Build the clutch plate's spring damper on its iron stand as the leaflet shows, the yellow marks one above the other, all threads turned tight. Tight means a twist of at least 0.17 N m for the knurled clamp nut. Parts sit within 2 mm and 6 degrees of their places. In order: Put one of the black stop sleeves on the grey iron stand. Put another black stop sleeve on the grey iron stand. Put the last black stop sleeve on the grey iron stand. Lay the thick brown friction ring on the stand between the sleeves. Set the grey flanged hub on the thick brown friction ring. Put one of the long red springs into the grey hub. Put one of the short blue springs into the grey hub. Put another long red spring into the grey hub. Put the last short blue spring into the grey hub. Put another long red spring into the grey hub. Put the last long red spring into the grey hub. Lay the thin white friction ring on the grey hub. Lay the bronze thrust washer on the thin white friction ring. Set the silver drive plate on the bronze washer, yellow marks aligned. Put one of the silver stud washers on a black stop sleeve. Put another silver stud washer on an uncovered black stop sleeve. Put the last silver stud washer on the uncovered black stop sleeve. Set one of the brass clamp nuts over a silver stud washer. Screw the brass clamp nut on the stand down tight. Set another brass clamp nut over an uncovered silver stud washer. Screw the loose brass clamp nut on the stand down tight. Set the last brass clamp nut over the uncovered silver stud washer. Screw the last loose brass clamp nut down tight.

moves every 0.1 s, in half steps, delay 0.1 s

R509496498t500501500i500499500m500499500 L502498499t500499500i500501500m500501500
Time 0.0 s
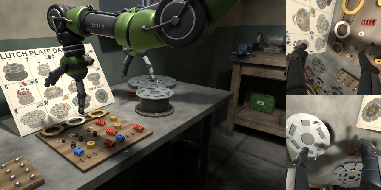C519 R494556480500600500414500551126t500425646i512574647m488574647e555469458 L438555413459588524576548456126t500575645i512426647m488426647e523499363

R497498513504502507500t500509500i500491500m500491500 L501498492503490503500t500491500i500509500m500509500
R485500536509506521500t500512500i500488500m500488500 L497500481508472506500t500488500i500512500m500512500
R490502566514512530500t500511500i500489500m500489500 L504506461514448507500t500489500i500511500m500511500
R513508593515518534500t500510499i500490499m500490499 L514510439517428504500t500489500i500511500m500511500
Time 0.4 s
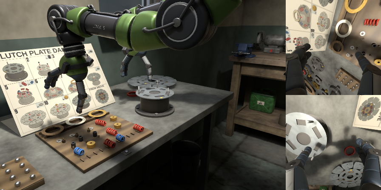C519 R492556483495600503415494552112t500435646i512563647m488563647e555469459 L438555411455587523578550463112t500565646i512436647m488436647e524500362

R544512609516522531500t500511500i500489500m500489500 L531510422520414499500t500489500i500511500m500511500
R571518613515524527500t500511500i500489500m500489500 L546510412520408496500t500489500i500511500m500511500
R588524606514522523500t500512500i500488500m500488500 L559510412521406491500t500489500i500511500m500511500
R602526597513522518500t500511500i500489500m500489500 L568510412521404488500t500489500i500511500m500511500
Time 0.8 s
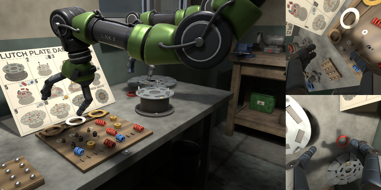C519 R498558500480597512424476560086t500448646i512551647m488551647e569488461 L442557399448585509585552506087t500552646i512449647m488449647e532508355

R613526586513520515500t500511500i500489500m500489500 L577506418523404484500t500489500i500511500m500511500
R621526576513522515500t500503500i500497500m500497500 L588504421523406481500t500489500i500511500m500511500
R628526566514520514500t500512498i500491499m500491499 L599500428525408477500t500489500i500512500m500512500
R633524556514520514500t500503500i500498500m500498500 L611496433525408474500t500488500i500512500m500512500
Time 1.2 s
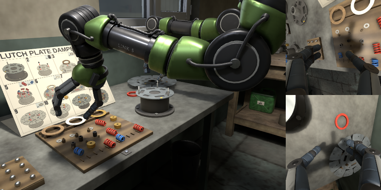C519 R515563514473594521434466567066t500458646i512541647m488541647e585502462 L454558386455589494573541555060t500539646i512462647m488462647e543516346

R636520545516520513500t500511498i500491499m500491499 L622490443526410468500t500488500i500512500m500512500
R640516537516520513500t500497500i500501500m500501500 L631484451526412465500t500487500i500513500m500513500
R641512526517520512500 L634478461528416461500t500497499i500502499m500502499
R643508516516518510500t500495501 L636472470526420460500t500491497i500507498m500507498
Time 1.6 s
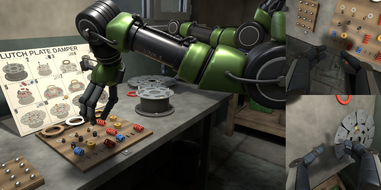C519 R536566522469589532444456570054t500464645i512536646m488536646e603513457 L474557377475596490542520588032t500525646i512476647m488476647e557521339

R644504505518518509500 L620470478525432464500t500495500i500505500m500505500
R645498496518518509500 L598472486518448469500t500493498i500505499m500505499
R643490485518518509500 L566480492513466478500t500487495i500510497m500510497
R641482476519518507500 L539488496507482486500t500500501i500502501m500502501
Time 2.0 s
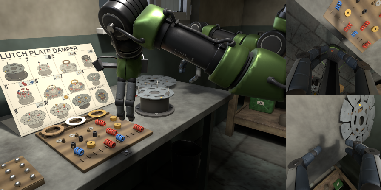C519 R559566524467584543454446570060t500461645i512538646m488538646e619521445 L493552373496600497510503599020t500518644i512481646m488481646e570523333

R637478464517518504500 Lt500498500i500503500m500503500
R629476455513518503500 Lt500506503i500496502m500496502
R611478452507514499500 L502498499502498499500i500498501m500498501
R585484458503510497500
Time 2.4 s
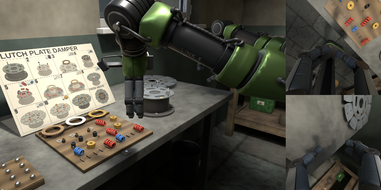C519 R581563519469579553462439570060t500461645i512538646m488538646e632524430 L496552373500600499504501600017t500517644i512483646m488483646e573524332

R555490470
R532494482502504499500
hold
R506498495500502500500 L502500499
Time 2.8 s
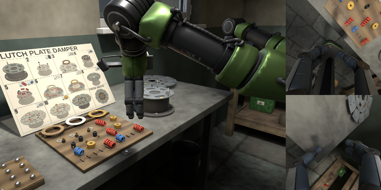C519 R590561514472579555464439570060t500461645i512538646m488538646e637524421 L496551373501600500504500600020t500519645i512482647m488482647e573524332

hold
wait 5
R502498499 L503498497
hold
hold
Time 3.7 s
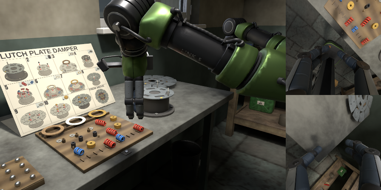C519 R590561513472579555465439571060t500461645i512538646m488538646e637524420 L496551373501600500504500600020t500519645i512482647m488482647e573524332

hold
hold
B503503498
B510510491
B521521482
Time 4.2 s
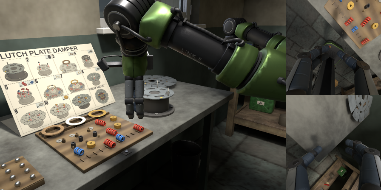C519 R590561513472579555465439571060t500461645i512538646m488538646e637524420 L496551374500600500504500600020t500519645i512482647m488482647e573524332

B532531474
B540538469
B544542465
B546544463
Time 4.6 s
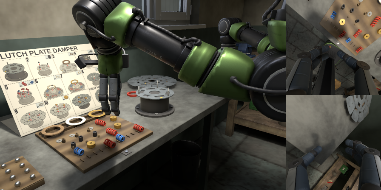C519 R583561511477579557470439573060t500461645i512538646m488538646e625524415 L478551379500600500512500599020t500519645i512482647m488482647e555524332

B544542464
B540537468
B532530474
R510500501 B523522481
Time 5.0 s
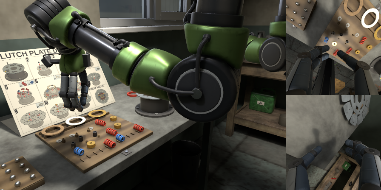C519 R572561509483579559477439576060t500461645i512538646m488538646e605524409 L455552388501600500522500598020t500519645i512482647m488482647e527524334

B512512489
hold
hold
hold
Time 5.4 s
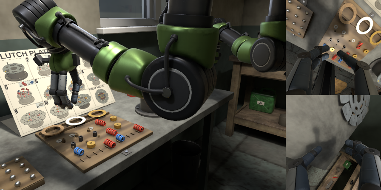C519 R571561509484579559480439576060t500461645i512538646m488538646e597524408 L450552391501600500524500597020t500519645i512482647m488482647e517524335

hold
hold
hold
hold
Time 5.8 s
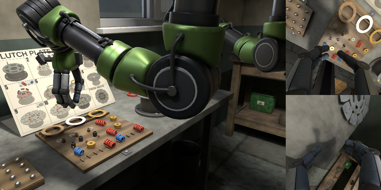C519 R571561509484579559480439576060t500461645i512538646m488538646e598524408 L451551391501600500524500597020t500519645i512482647m488482647e517524335

hold
hold
hold
hold
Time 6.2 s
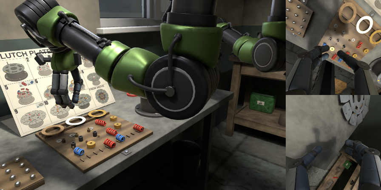C519 R571561509484579559480439576060t500461645i512538646m488538646e598524408 L450551391501600500524500597020t500519645i512482647m488482647e517524335

hold
hold
R501492498 L501494498
R501478498e500482500 L502478497e500482500
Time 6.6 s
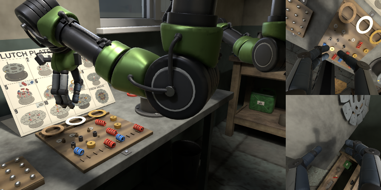C519 R571561509484579559480439576060t500461645i512538646m488538646e598524408 L450551391501600500524500597020t500519645i512482647m488482647e517524335

R502460497e500464500 L502460497e499464502
R501446498e500448500 L501444498e499448502
R501442498e500444500 L501442498e499442502
R501448498e500444500 L501448498e500444500
